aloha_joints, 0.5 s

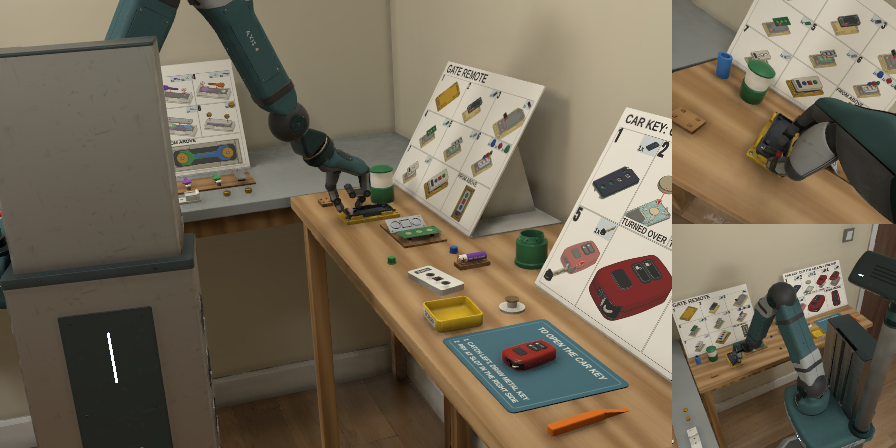R joints 67 21 134 -16 19, 265 -428 35, 22 -1 -98, 12 -99 4, 11, tips 15 28 124, 16 65 125, 7 44 74. Torso joints 549. Base. Camera -1242 -205 514, 94 -12 -32, -15 -99 -7
[1.178, 0.369, 2.335, -0.277, 0.340, 0.12, 0.015, 0.028, 0.124, 0.016, 0.065, 0.125, 0.007, 0.044, 0.074, 0.549, 0.000, 0.000, 0.000]

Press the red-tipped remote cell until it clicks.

[1.177, 0.385, 2.335, -0.293, 0.340, 0.12, 0.015, 0.030, 0.124, 0.015, 0.064, 0.125, 0.007, 0.044, 0.074, 0.549, 0.000, 0.000, 0.000]
